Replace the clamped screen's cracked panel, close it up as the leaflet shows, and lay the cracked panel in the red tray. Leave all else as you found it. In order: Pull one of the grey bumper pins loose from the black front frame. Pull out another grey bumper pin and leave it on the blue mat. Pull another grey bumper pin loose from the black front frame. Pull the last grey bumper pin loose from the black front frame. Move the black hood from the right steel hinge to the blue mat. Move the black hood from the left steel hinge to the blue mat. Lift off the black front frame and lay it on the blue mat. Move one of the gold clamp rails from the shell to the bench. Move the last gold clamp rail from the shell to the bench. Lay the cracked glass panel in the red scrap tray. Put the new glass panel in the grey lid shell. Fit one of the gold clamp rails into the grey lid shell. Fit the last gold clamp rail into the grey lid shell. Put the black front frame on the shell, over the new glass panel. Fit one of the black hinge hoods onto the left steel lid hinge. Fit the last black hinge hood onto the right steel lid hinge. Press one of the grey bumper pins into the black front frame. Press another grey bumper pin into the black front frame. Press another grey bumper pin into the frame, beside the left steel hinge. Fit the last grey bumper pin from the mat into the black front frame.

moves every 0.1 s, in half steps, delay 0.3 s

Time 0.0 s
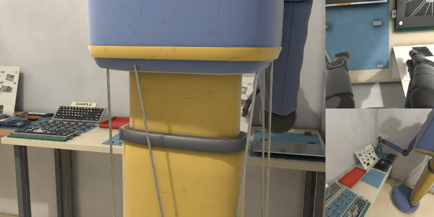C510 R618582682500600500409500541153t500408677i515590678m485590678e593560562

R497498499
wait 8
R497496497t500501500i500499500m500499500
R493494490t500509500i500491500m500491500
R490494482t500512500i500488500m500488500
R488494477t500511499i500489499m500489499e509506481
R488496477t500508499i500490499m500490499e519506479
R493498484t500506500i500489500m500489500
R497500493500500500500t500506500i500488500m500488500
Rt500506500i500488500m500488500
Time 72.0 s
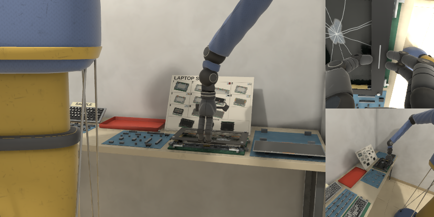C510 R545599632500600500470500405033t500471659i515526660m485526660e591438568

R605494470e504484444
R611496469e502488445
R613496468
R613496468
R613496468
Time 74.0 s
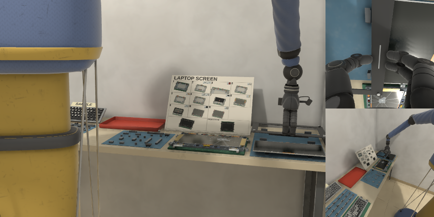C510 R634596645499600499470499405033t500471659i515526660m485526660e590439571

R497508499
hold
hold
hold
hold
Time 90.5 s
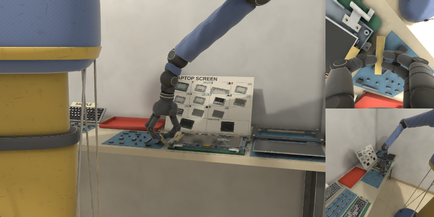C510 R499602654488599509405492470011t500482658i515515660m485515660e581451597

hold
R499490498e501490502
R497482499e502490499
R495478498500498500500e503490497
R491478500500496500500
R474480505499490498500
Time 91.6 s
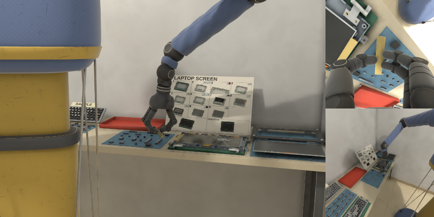C510 R494596655489599508407492464010t500483658i515515660m485514660e579449600

R390496524499462494500e423522603
R389496525498462495500
R390498524497462493500
R391498526499462492500
R389498526499462494500e397514593
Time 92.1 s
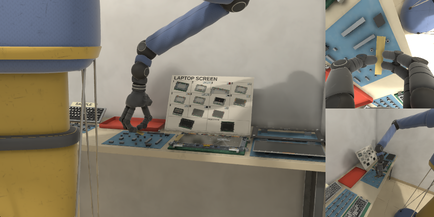C510 R468595662492600504424496436010t500483658i515515660m485514660e563456626

R391498526499462494500e396510587
R403504523499464494500e401512574
R416516517499468494500e410518559
R432522514500474496500e423518544
R447524512501480497500
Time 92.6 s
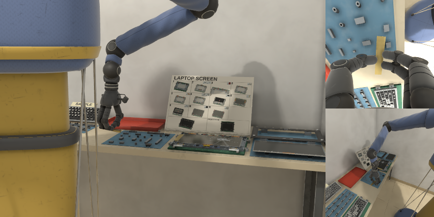C510 R443596669496600501447499415010t500483658i515515660m485514660e537460651

R470522506501488497500
R487518499
R497510497
hold
R499498498
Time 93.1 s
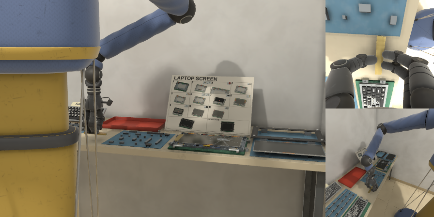C510 R424602674500600500470500405010t500483658i515515660m485514660e518465662

hold
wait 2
R497504497t500502500m500499500
R497510497t500501500i500499500
R497514497
R497512499
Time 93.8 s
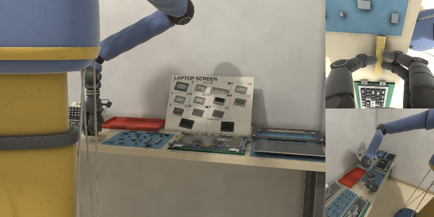C510 R424603674501600500470500405010t500483658i515515660m485514660e517466662

R497510499
R499506498
R499504498
R499502498
hold
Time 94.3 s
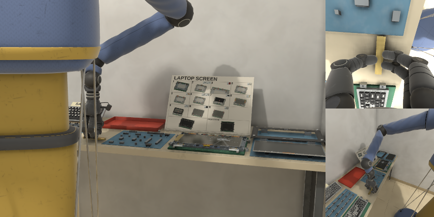C510 R423607674501600500470500405010t500483658i515515660m485514660e516468662

hold
R503500497
R507500495
R510498493m500500501
R510498493i500499500m500500501
R513500494500500500500t500501500i500500499m500499500
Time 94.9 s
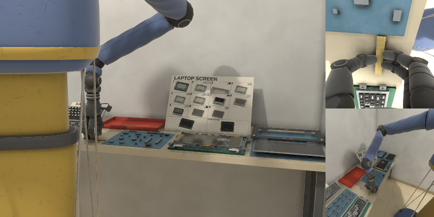C510 R424608674500600500470500405010t500483658i515515660m485514660e516469662

R513500494t500499500i500500499m500500499
R515500494t500498500i500502500m500502500
R513500494t500499500i500501500m500501500
R509498496t500499500i500502500m500502500
R505498498t500494500i500507500m500507500
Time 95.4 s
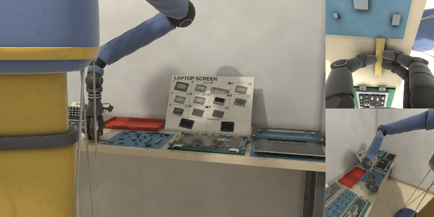C510 R425608673500600500470500405010t500482659i515515660m485515660e519469660

R503498497i500508500m500508500
R501496497i500505500m500506500
R501488497
R503478497t500501500i500498500m500498500
R514474496500508500500m500498500
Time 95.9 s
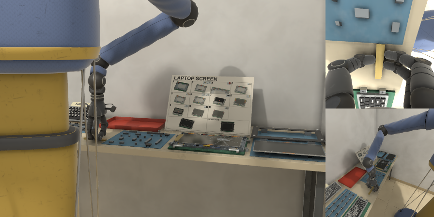C510 R428608672500600500470500405022t500477658i515522660m485521660e521468659

R527474497500518500500e531480486
R546468495500526500500
R559460494500534500500
R576462493500538500500
R582468493500538500500
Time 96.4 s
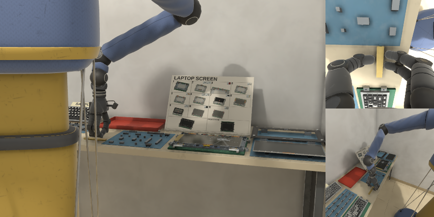C510 R432604672500600500464500407023t500476658i515522660m485522660e525465658

R577478492499538498500
R567488493499540498500e555488456
R567496495500540500500e552486455
R574498494500540500500
R579498492500538500500
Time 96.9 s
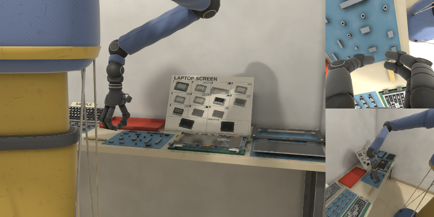C510 R450596670500600500436500423023t500477658i515521660m485522660e543460646

R583496490500538500500
R582496493500540500500
R581496495500540500500
R580498493500540500500e544482446
R582498493499540498500
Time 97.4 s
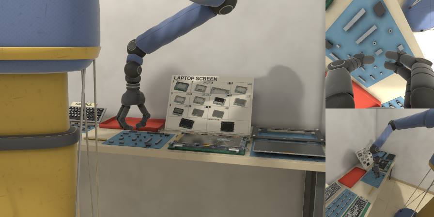C510 R470595669500600500413500451023t500477658i515521660m485522660e557456633

R580496493500540500500
R579496492500538500500
R581498491500538500500
R579498492502540499500
R574496494502538499500
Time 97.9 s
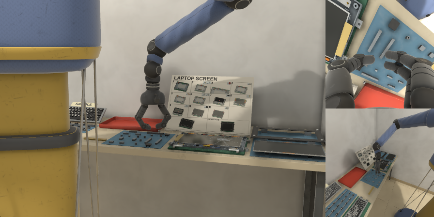C510 R492595668500600500401500485023t500477658i515521660m485522660e569452618

R563498494500534500500
R552506495499528498500e515492474
R546514495499524498500e508498483
R527518497500514500500e503502492
R511518495
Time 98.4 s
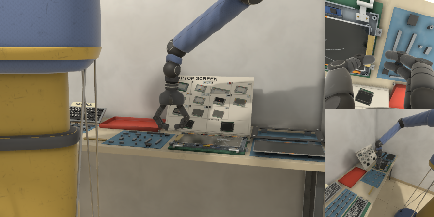C510 R512595666500600500402500519023t500477658i515521660m485522660e577450604

R501510497
hold
hold
hold
R497504499
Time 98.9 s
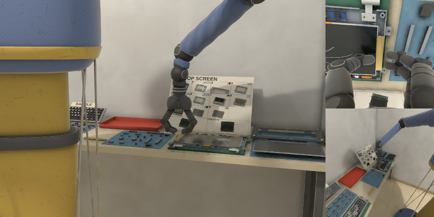C510 R519600665500600499405500530023t500477658i515521660m485522660e578450602

R497512499
R497516499
R499516498
R499512498
R498508496
hold
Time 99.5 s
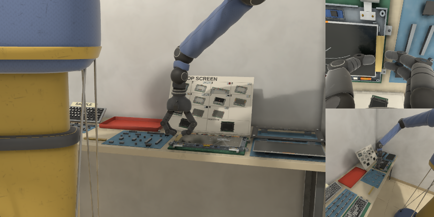C510 R518602666500600500405500530023t500477658i515521660m485522660e578451603

hold
R497498499t500503500i500496500m500496500
Ri500495500m500495500
Rt500504500i500495500m500495500
Rt500503501i500495500m500495500
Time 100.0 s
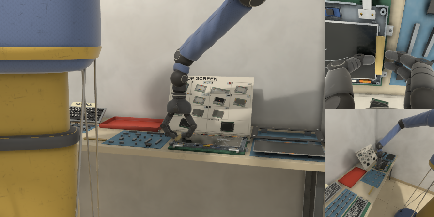C510 R518605666500600500405500530022t500477658i515521660m485522660e577452604

Rt500503501i500495500m500495500
Rt500498501i500495500m500495500
Rt500500499i500499499m500499499
Rt500502498i500498498m500499498
Ri500499499
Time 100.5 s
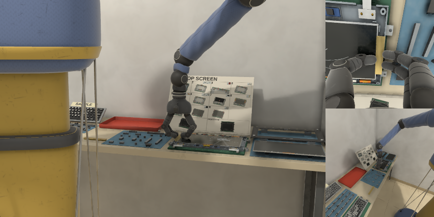C510 R518605666500600500405500530012t500481659i515515660m485515660e577452604

R499490498t500504499i500498499m500498499
R499484498
R497478499t500503499
R491478500500498500500
R479476502500490500500
